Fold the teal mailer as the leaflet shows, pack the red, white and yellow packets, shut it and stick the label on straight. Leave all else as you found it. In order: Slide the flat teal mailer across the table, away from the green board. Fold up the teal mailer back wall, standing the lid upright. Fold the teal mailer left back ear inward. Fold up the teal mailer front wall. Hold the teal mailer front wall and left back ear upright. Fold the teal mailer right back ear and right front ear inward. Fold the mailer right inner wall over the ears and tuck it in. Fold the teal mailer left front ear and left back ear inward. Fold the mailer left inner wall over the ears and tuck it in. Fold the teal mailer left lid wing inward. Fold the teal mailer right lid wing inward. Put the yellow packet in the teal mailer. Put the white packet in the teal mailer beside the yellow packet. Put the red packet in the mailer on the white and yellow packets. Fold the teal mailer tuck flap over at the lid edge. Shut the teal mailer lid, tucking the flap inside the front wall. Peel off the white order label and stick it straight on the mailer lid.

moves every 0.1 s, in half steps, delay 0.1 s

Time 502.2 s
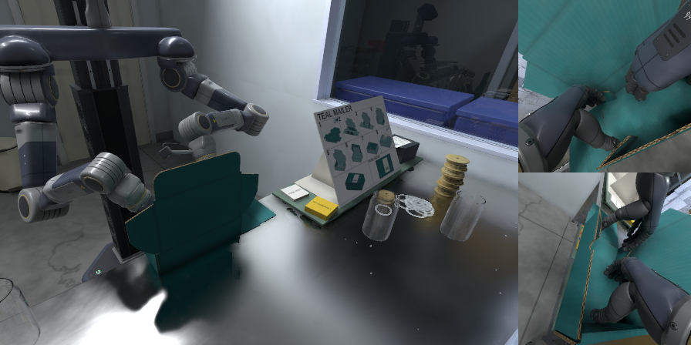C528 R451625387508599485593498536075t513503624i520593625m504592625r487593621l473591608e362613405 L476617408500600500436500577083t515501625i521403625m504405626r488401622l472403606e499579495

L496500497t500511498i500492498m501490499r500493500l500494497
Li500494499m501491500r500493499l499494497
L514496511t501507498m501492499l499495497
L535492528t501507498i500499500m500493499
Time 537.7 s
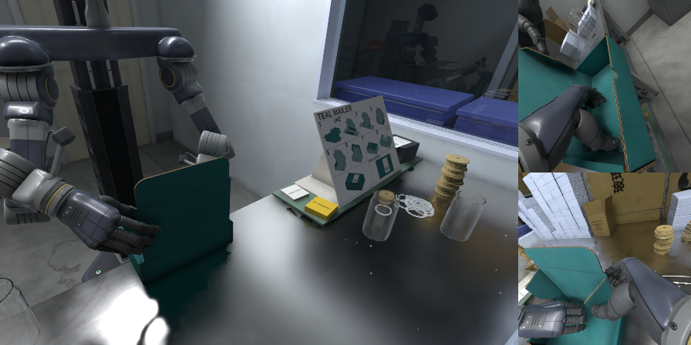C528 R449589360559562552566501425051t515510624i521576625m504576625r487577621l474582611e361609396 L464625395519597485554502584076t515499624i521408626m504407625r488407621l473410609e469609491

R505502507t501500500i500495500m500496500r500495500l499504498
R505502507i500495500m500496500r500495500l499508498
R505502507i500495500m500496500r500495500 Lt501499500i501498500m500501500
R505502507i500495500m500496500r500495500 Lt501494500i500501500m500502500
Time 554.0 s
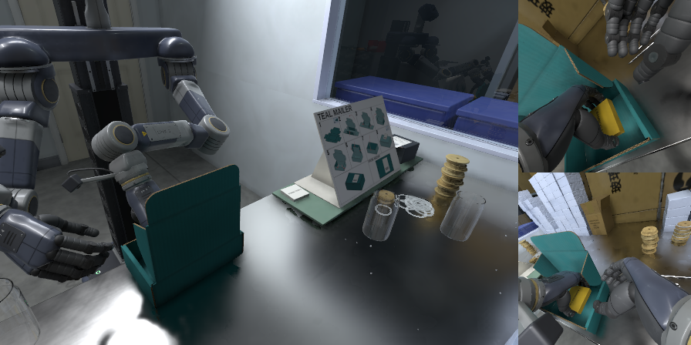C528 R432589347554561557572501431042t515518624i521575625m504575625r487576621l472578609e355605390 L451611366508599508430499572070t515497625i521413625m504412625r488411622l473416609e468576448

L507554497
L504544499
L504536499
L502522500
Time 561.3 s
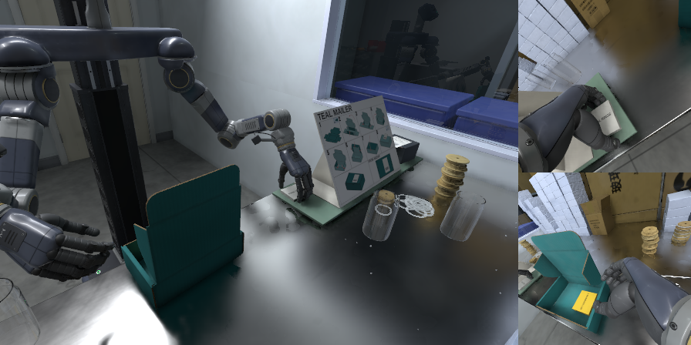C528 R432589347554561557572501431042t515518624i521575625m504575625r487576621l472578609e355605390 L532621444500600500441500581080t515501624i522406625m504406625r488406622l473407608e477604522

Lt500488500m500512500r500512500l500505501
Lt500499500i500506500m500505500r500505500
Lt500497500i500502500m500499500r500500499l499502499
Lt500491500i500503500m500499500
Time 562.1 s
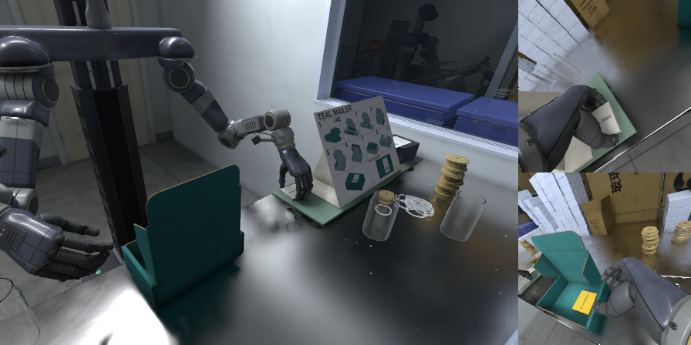C528 R432589347554561557572501431042t515518624i521575625m504575625r487576621l472578609e355605390 L532621444500600500441500581064t515493624i521415625m504414625r487414621l472418610e476604522

Lr500501500
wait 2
L498476500e516486503
L498450500e530476502
L493424496e542466494
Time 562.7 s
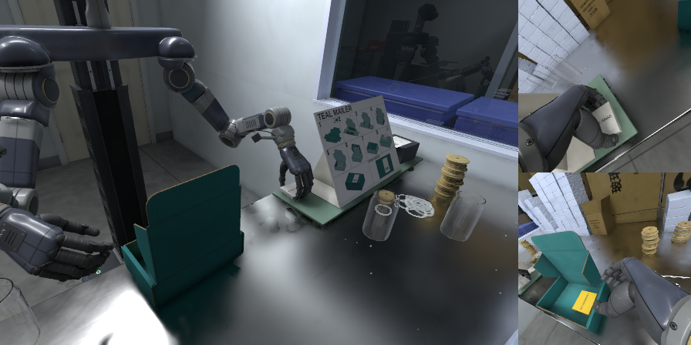C528 R432589347554561557572501431042t515518624i521575625m504575625r487576621l472578609e355605390 L532618444500600500441500581064t515493624i521415625m504414625r487414622l472419609e478603522

L482408488e548458485
L468412477e545460479
L450428465e537468471
L430448455500498500500e524478462
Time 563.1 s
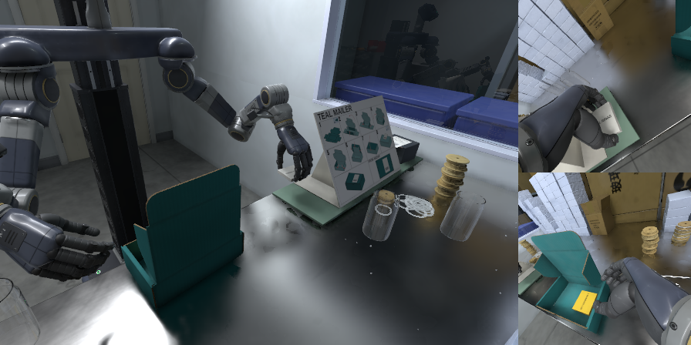C528 R432589347554561557572501431042t515518624i521575625m504575625r487576621l472578609e355605390 L527600440500600500441500581064t515493624i521415625m504414625r487414622l472419609e487595520

L416468452e515488458
L406486460500494500500e504500460
L401498467500492502500e498506461
L400502471500492502500e497506456
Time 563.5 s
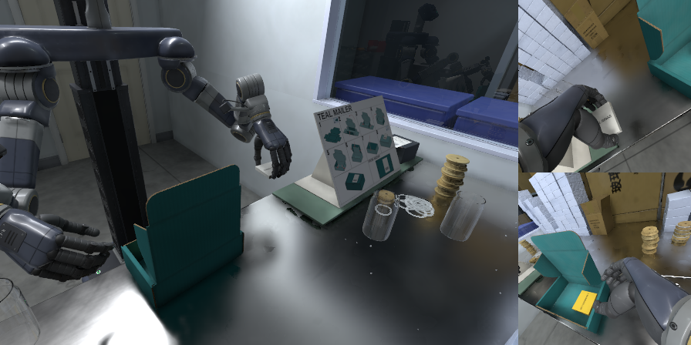C528 R432589347554561557572501431042t515518624i521575625m504575625r487576621l472578609e355605390 L508594430500600500438500579064t515493624i521415625m504414625r487414622l472419609e491593511

L400502471500490500500e496504448
L398502471500490500500e496500440
L401502467500492500500e494494431
L412502451500494500500e492488421
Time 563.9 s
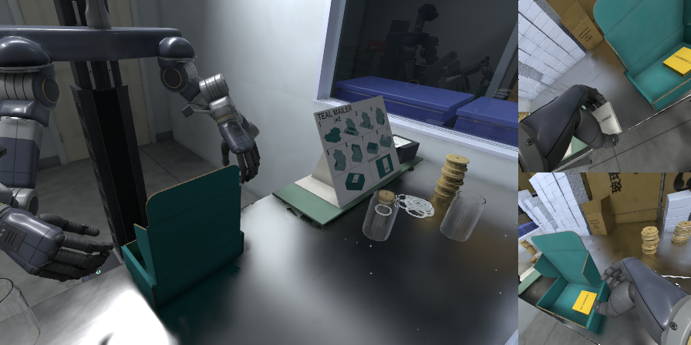C528 R432589347554561557572501431042t515518624i521575625m504575625r487576621l472578609e355605390 L485594423500600500433500574064t515493624i521415625m504414625r487414622l472419609e490593500

L422504435e489482414
L425504427500498502500e484480411
L429504426500498502500e475478413
L440506424500498500500e471478423
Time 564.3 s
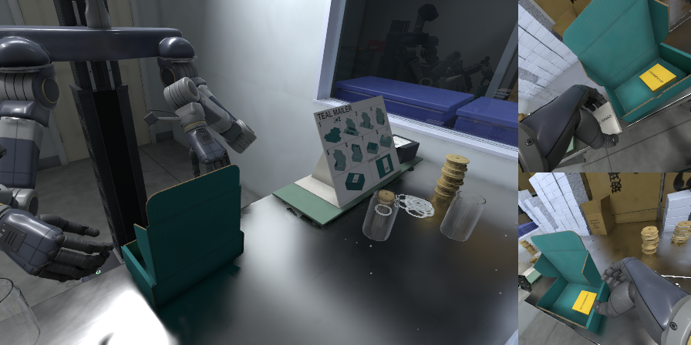C528 R432589347554561557572501431042t515518624i521575625m504575625r487576621l472578609e355605390 L468595408500600500431500572064t515493624i521415625m504414625r487414622l472419609e487590481

L457510422500498500500e473478435
L491516416e481480453
L520524414e488484469
L528546432e490502490
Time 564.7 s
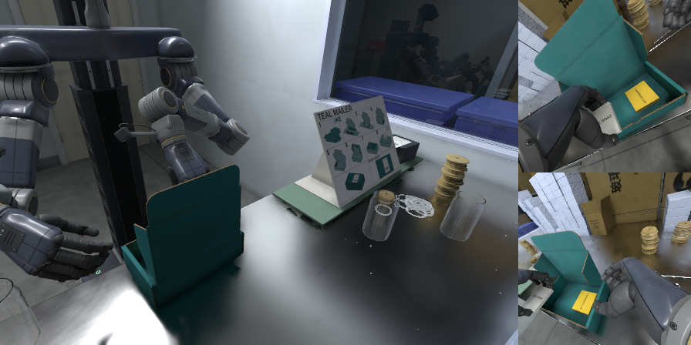C528 R432589347554561557572501431042t515518624i521575625m504575625r487576621l472578609e355605390 L462599389500600501430499571064t515493624i521415625m504414625r487414622l472419609e482585466

L523564456e491516504
L517570477e493524515
L512566490
L509560498
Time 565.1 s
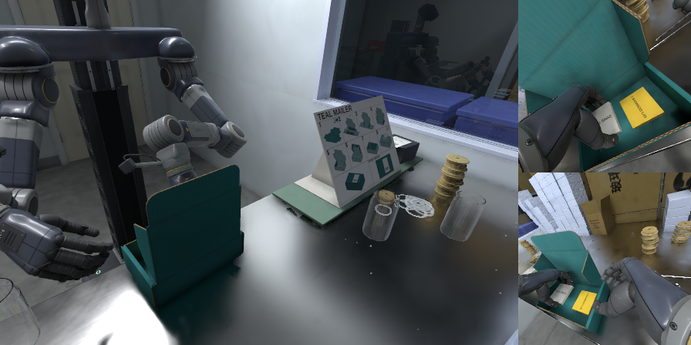C528 R432589347554561557572501431042t515518624i521575625m504575625r487576621l472578609e355605390 L466612380500600501430499571064t515493624i521415625m504414625r487414622l472419609e480587465

L506554499
L504544499
L504532499
L502516500
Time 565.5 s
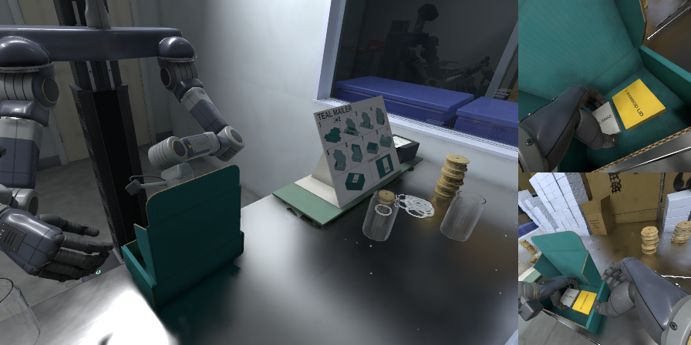C528 R432589347554561557572501431042t515518624i521575625m504575625r487576621l472578609e355605390 L467624379500600501430499571064t515493624i521415625m504414625r487414622l472419609e478592469

hold
hold
R462486525486496507500 Lt500495500i500503500m500501500
R429474547473492513500 Lt499500500i500501500m500501500r500501500
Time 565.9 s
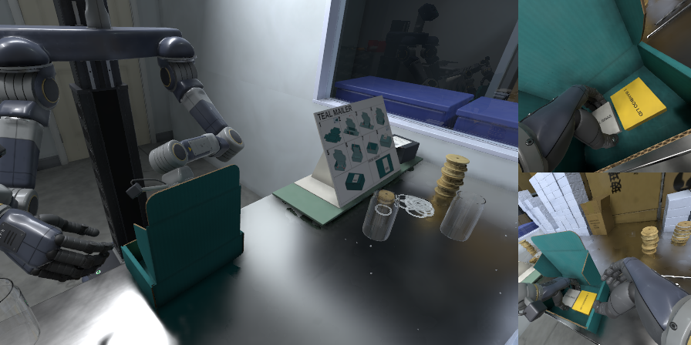C528 R431589348554562557573501431042t515518624i521576625m504575625r487576621l472578609e355605390 L467625379500600500430500571064t515493624i521415625m504414625r487414622l472419609e477593469

R428470553469494514500 Lt500501500i500498500m500498500r500498500l500498500
R441470549468498516500 L499494504t500502500i500497500m500497500r500497500l500497500
R454468546470504516500 L499462506t500503500i500496500m500495500r500495500l500495500
R467470542472506517500 L494426507t500504500i500495500m500496500r500495500l500492500e514470482
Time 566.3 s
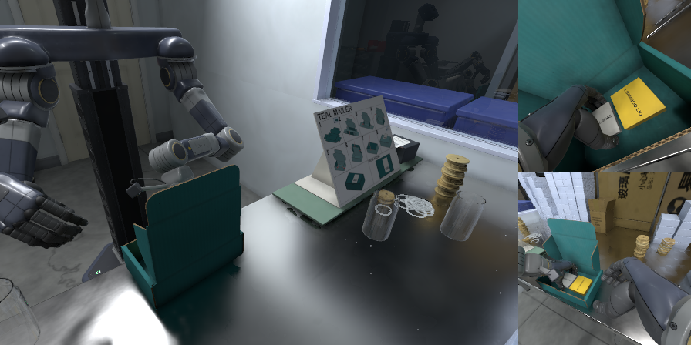C528 R416583357545580541574492433042t515518624i521575625m504575625r487576621l472578609e350607393 L467624379500600501430499571068t515496624i521413625m504412625r487412622l473417609e477593469

R482480527482504510500 L492410509t500502500m500497500l500490498e517460477
L491410514498500498500t500501500e513464478
L488426536495500495500l500498499e513482497
R500500502 L485444562491500492500
